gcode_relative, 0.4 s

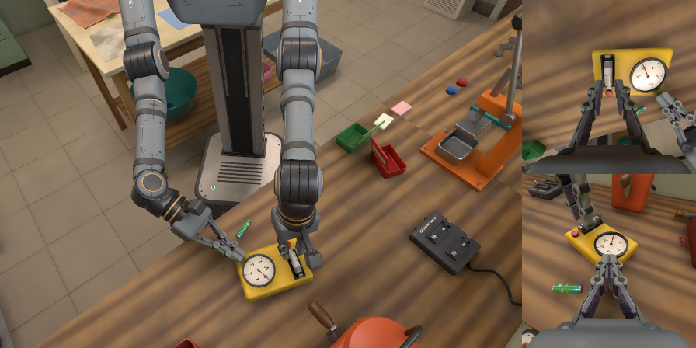R 698 121 867, 36 82 -44, 91 -40 0, 0. L 688 241 893, 6 2 -100, 40 -92 0, 21. Camera 963 214 1546, -57 -7 -82, -10 100 -2

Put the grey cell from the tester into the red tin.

T1 G91 G1 X-0.1 Y-0.6 Z0.0
T2 G91 G1 X0.6 Y0.1 Z-8.9
